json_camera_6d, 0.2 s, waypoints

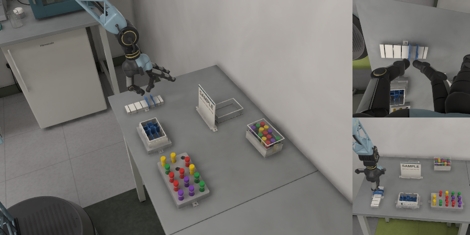R -135 -121 1330, 18 67 72, 88 -43 18, 6, tips 0 -16 176, 30 125 157, 0 14 178, -30 124 157. Base. Camera 910, -5 -73 -68
{"arm": {"position": [-0.135, -0.121, 1.330], "rotation": [-0.432, -0.602, 0.671, 0.884, -0.430, 0.184], "gripper": 0.006, "thumb": [0.000, -0.016, 0.176], "index": [0.030, 0.125, 0.157], "middle": [0.000, 0.014, 0.178], "ring": [-0.030, 0.124, 0.157]}, "base": [0.000, 0.000, 0.000]}

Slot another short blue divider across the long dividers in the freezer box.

{"arm": {"position": [-0.135, -0.113, 1.345], "rotation": [-0.393, -0.615, 0.683, 0.902, -0.404, 0.154], "gripper": 0.005, "thumb": [0.000, -0.015, 0.175], "index": [0.030, 0.124, 0.158], "middle": [0.000, 0.014, 0.178], "ring": [-0.030, 0.124, 0.158]}, "base": [0.000, 0.000, 0.000]}
